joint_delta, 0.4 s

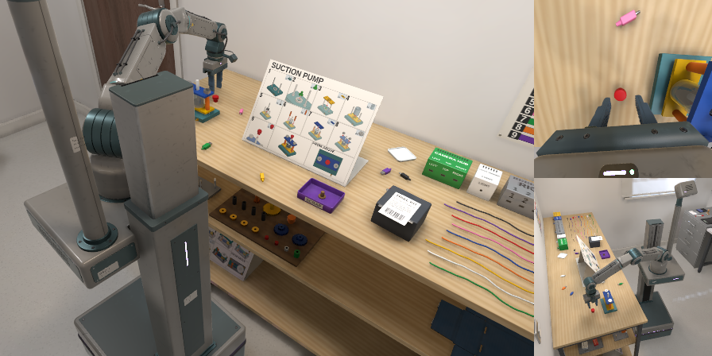R joints 55 61 -22 54 21 69 91, 355 -611 68, 0 2 -100, -25 97 2, 44. Torso joints 502. Base. Camera -739 370 751, 49 -62 -62, -75 -66 7

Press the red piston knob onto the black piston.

R505518507486502490485500 B500500500
